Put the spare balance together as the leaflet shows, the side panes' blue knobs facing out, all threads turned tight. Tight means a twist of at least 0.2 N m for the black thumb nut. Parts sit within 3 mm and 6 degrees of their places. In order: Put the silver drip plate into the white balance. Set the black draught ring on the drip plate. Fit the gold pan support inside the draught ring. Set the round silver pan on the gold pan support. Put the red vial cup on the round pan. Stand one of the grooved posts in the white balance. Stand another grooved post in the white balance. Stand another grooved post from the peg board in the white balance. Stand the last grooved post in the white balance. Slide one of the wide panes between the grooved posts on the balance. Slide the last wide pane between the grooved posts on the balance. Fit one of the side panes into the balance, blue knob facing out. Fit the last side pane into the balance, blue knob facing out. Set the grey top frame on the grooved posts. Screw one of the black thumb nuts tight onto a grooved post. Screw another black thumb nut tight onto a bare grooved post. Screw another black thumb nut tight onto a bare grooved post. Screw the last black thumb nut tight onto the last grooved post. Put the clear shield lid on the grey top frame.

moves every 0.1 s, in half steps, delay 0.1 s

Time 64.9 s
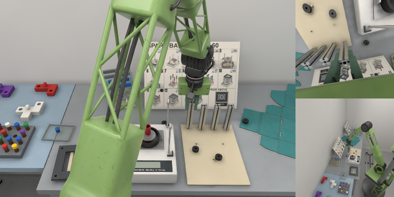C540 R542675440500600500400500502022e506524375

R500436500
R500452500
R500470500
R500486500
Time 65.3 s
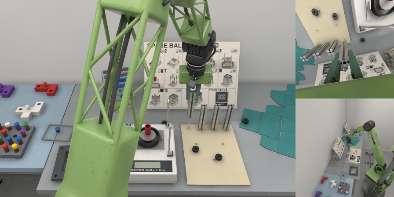C540 R542663440500600500400500502022e502519367

hold
hold
hold
B498502500
B493509501
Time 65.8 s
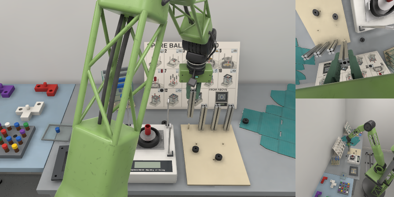C540 R541662440500600500400500502022e501519367

B486520502
R498500500 B479531502
B473540503
B468547503
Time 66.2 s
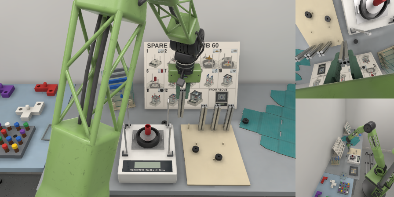C540 R526662441500600500400500502022e487519367

B465552504
B464554504
B464553504
B466550503
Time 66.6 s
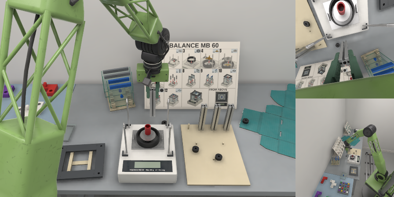C540 R501662442500600500400500500022e465519368

B470546503
B475539503
B481529502
B488519501
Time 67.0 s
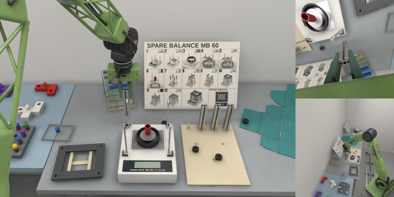C540 R477662443500600500400500500022e441519369

B495508500
hold
hold
hold
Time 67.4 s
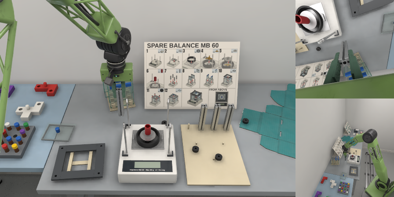C540 R473662443500600500400500500022e435519369

hold
hold
hold
R500486500
R500472500
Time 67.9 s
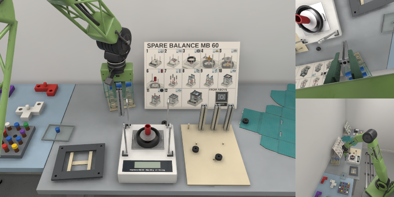C540 R473662443500600500400500500022e435519369

R500452498
R500436500
R500416498
R501402494
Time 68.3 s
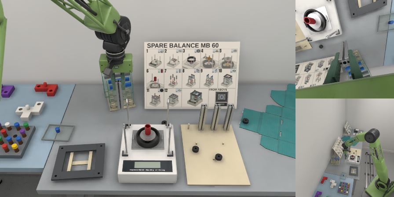C540 R473651443500600500400500500022e432516364

R503396480500502500500
R505400464
R510416441
R514434419500502500500
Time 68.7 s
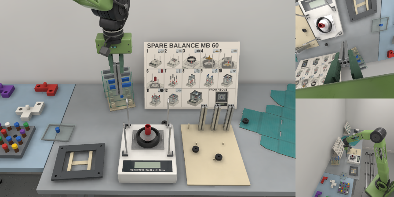C540 R474628436500600500400500500022e426508347

R514456403
R515474395
R515486393
R517492395
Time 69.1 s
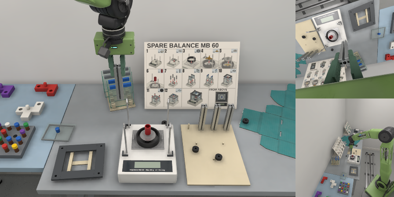C540 R478621414500600501400500501022e421502330

R513510409498502500500
R512530429
R508538461
R502532486
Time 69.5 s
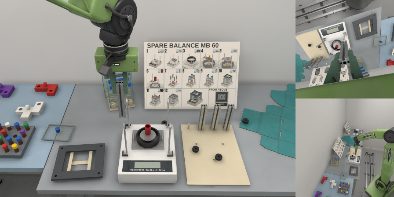C540 R480625399500600500400500502022e419500323

R500518500
hold
hold
hold
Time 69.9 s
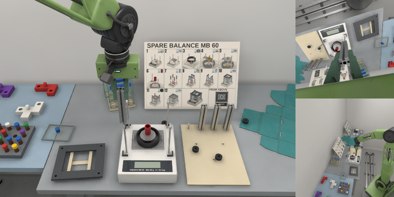C540 R480628399500600500400500502022e420501324

R500500500
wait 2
R500500500
R500504500
R500508500
R500510500
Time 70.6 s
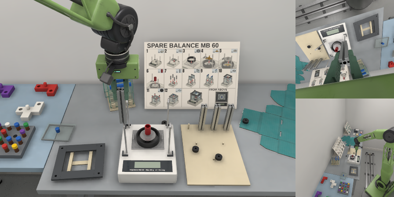C540 R480628399500600500400500502022e420501324

R500508500
R500508500
R500508500
R500508500
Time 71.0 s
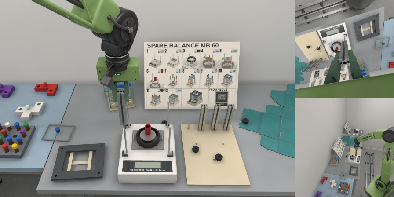C540 R480630399500600500400500502022e421501325

R500506500
hold
hold
hold
R500512500
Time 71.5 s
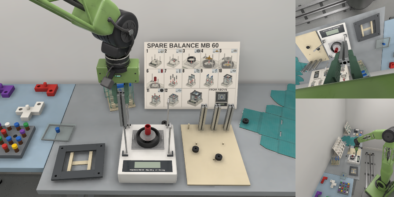C540 R480632399500600500400500502022e421501325

R500530500
R500554500
R500574500
R500586500
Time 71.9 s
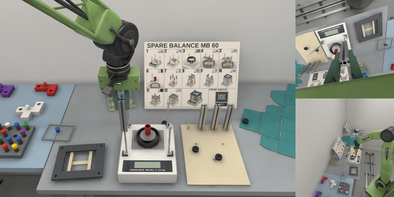C540 R480640399500600500400500502022e424502329

R500590500
R500584500
R500576500
R498558500
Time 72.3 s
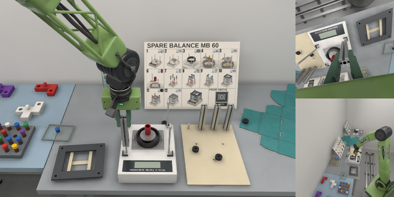C540 R480659399500600500400500502022e432507339

R498540500
R500526500
R500520500
hold
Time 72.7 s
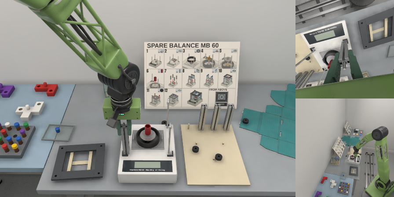C540 R480667399500600500400500502022e438510346

R500502500
hold
hold
R500500500500500498510
R500500500500500498509
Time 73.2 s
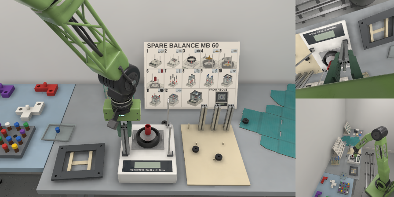C540 R480668399500600500400500502022e438510347

R500500500
hold
hold
hold
